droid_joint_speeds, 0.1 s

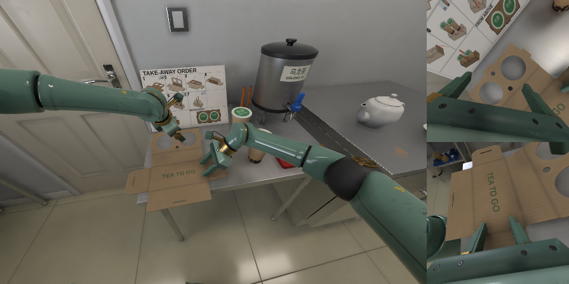R joints 83 7 -88 63 -88 69 -86, 516 102 17, -23 62 -75, 94 35 0, 48. L joints 122 44 -124 105 81 -63 45, 621 245 120, 56 3 -83, -58 -70 -42, 110. Torso joints 250. Base. Camera 184 12 489, 71 11 -69, 15 -99 0

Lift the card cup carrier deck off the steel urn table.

[-0.05, -0.03, -0.01, -0.08, 0.01, 0.00, -0.06, 0.56, -0.32, -0.52, 0.21, -1.27, 1.58, -0.73, -2.20, 0.00, 0.021, 0.000, 0.000, 0.00]
